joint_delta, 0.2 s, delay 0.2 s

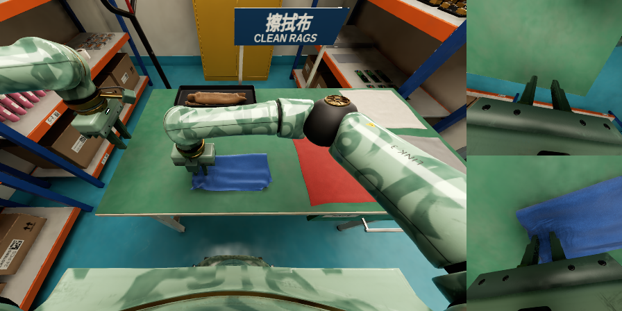R joints 90 -6 -95 84 111 -103 123, 418 106 814, 0 0 -100, 0 -100 0, 22. L joints 127 62 -121 113 125 -93 -14, 468 320 911, 0 0 -100, -100 -2 0, 29. Torso joints 242. Base. Head 0 56. Camera 179 0 1263, 56 0 -83, 0 -100 0

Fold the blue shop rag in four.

R497501499501495503499494 L500500500500501500500500 B500500500
